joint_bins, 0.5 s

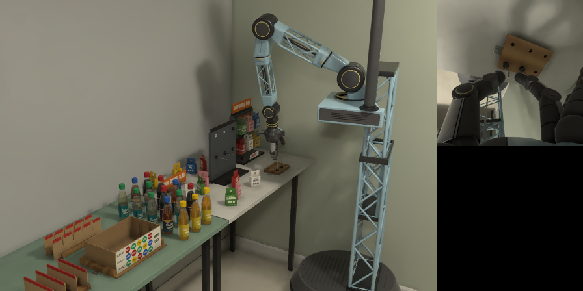R joints -6 57 -12 131 2 -4 80, 463 -92 917, -6 -17 -98, 12 -98 16, 17, tips 0 -22 176, 30 125 157, 0 19 178, -30 125 157. Torso joints 772. Base. Camera -307 2625 1901, 36 -88 -31, -92 -38 0

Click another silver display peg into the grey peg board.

139 152 135 109 122 140 118 29 128 128 128 128 128 128 128 128 128 128 128 128 128 128 128 128
